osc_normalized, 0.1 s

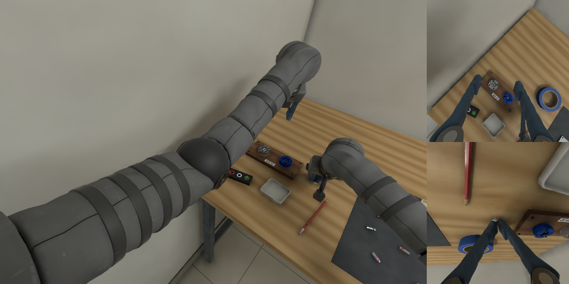R 699 -149 18, 48 -1 -88, 1 100 0, 4. L 771 37 195, 43 10 -90, 22 -97 0, 80. Camera 119 35 639, 69 23 -68, 33 -94 1

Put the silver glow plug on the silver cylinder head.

[-0.023, 0.001, 0.000, -0.001, 0.007, 0.004, 0.89, 0.000, 0.000, 0.000, 0.000, 0.000, 0.000, -0.30]
